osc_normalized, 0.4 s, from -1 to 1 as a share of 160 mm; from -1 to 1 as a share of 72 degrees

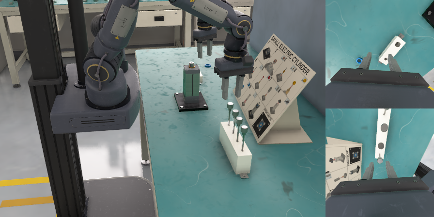R 459 -304 185, 0 0 -100, -98 -20 0, 35. L 506 274 108, 3 -7 -100, -86 -50 1, 48. Base. Camera 136 -1270 680, 9 87 -48, 99 -11 -1

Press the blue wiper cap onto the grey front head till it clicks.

[0.000, 0.002, 0.000, 0.000, 0.000, 0.000, 0.37, 0.206, 0.503, -0.218, 0.032, 0.026, 0.120, 0.12, 0.000, 0.000, 0.000]
